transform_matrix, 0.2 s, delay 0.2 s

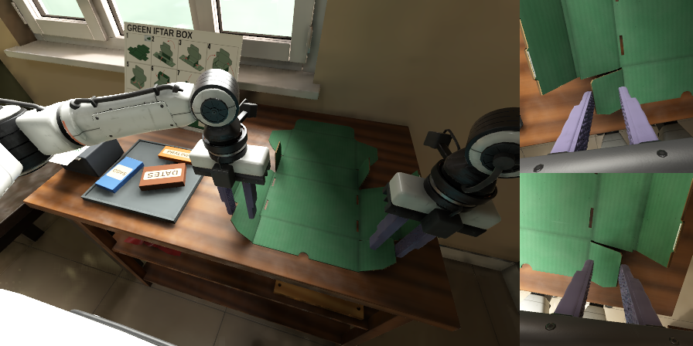R 409 -154 59, 0 9 -100, 1 -100 -9, 37. L 405 143 59, 0 -8 -100, 2 -100 8, 37. Base. Head 17 47. Camera 145 23 477, 65 20 -73, 29 -96 0
right matrix: 1.000 0.012 -0.004 0.409 0.013 -0.996 0.085 -0.154 -0.003 -0.085 -0.996 0.059; gripper: 0.037
left matrix: 1.000 0.020 0.000 0.405 0.020 -0.997 -0.081 0.143 -0.002 0.081 -0.997 0.059; gripper: 0.037
base: 0.000 0.000 0.000
head: 0.294 0.820

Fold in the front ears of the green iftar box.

right matrix: 1.000 0.016 -0.004 0.410 0.016 -0.994 0.107 -0.180 -0.003 -0.107 -0.994 0.027; gripper: 0.036
left matrix: 1.000 0.015 -0.002 0.404 0.015 -0.995 -0.102 0.169 -0.004 0.102 -0.995 0.027; gripper: 0.036
